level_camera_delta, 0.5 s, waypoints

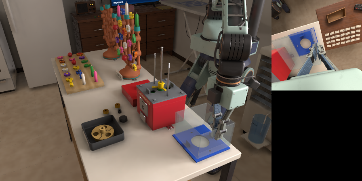R 244 482 546, 0 100 -1, 40 -1 -91, 3. Base. Camera 578, -1 51 86, 100 3 0

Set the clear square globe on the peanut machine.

R487302533500476500497 B500500500
